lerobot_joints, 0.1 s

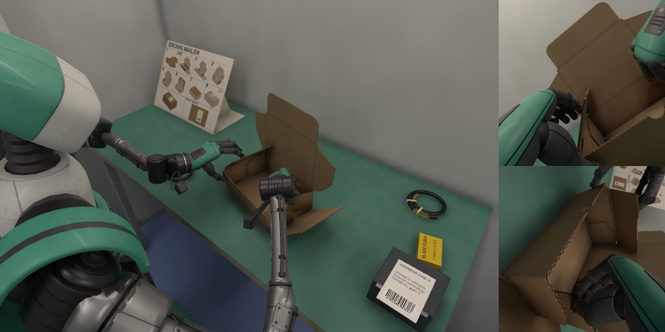R joints 56 46 -50 114 55 -58 -44, 561 -95 59, 60 -11 -79, 10 99 -7, 0, tips 17 38 124, 21 54 125, 4 49 124, -10 37 115, -28 50 109. L joints 51 56 -73 139 -25 -73 84, 490 94 93, 68 -8 -73, -72 7 -69, 75, tips 15 2 124, 20 -90 125, 4 -87 125, -12 -88 122, -27 -89 109. Torso joints 187. Base. Camera 150 -533 668, 42 65 -63, 82 -57 -5
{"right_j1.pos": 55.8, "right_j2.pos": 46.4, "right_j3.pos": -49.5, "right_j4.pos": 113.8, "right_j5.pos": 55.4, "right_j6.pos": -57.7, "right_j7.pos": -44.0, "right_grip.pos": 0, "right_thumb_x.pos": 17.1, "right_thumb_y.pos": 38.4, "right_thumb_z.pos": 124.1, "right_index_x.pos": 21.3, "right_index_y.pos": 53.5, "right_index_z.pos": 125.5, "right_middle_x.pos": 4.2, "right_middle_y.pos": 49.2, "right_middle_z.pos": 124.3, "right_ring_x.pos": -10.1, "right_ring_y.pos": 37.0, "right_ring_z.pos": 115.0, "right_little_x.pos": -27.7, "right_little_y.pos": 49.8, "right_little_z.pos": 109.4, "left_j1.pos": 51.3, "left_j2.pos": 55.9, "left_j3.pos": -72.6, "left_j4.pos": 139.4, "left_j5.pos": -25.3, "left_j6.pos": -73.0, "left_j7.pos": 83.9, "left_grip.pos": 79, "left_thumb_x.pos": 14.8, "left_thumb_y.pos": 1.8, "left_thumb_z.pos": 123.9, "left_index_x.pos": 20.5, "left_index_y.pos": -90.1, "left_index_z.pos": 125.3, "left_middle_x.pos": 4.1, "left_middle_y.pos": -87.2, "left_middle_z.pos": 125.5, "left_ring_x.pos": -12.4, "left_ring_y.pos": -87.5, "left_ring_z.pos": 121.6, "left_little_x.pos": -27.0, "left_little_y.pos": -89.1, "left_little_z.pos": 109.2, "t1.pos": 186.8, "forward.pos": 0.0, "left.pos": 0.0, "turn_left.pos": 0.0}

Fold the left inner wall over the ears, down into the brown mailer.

{"right_j1.pos": 55.4, "right_j2.pos": 46.1, "right_j3.pos": -49.9, "right_j4.pos": 112.4, "right_j5.pos": 56.6, "right_j6.pos": -57.5, "right_j7.pos": -44.5, "right_grip.pos": 0, "right_thumb_x.pos": 17.4, "right_thumb_y.pos": 54.0, "right_thumb_z.pos": 117.6, "right_index_x.pos": 20.7, "right_index_y.pos": 45.5, "right_index_z.pos": 122.4, "right_middle_x.pos": 4.6, "right_middle_y.pos": 46.4, "right_middle_z.pos": 122.8, "right_ring_x.pos": -12.3, "right_ring_y.pos": 46.8, "right_ring_z.pos": 122.0, "right_little_x.pos": -27.5, "right_little_y.pos": 50.5, "right_little_z.pos": 109.3, "left_j1.pos": 49.5, "left_j2.pos": 59.2, "left_j3.pos": -73.5, "left_j4.pos": 139.0, "left_j5.pos": -31.8, "left_j6.pos": -66.1, "left_j7.pos": 88.4, "left_grip.pos": 64, "left_thumb_x.pos": 14.8, "left_thumb_y.pos": -8.2, "left_thumb_z.pos": 124.9, "left_index_x.pos": 20.5, "left_index_y.pos": -90.1, "left_index_z.pos": 126.3, "left_middle_x.pos": 4.1, "left_middle_y.pos": -90.2, "left_middle_z.pos": 125.5, "left_ring_x.pos": -12.4, "left_ring_y.pos": -87.6, "left_ring_z.pos": 121.6, "left_little_x.pos": -27.1, "left_little_y.pos": -88.3, "left_little_z.pos": 109.7, "t1.pos": 186.0, "forward.pos": 0.0, "left.pos": 0.0, "turn_left.pos": 0.0}
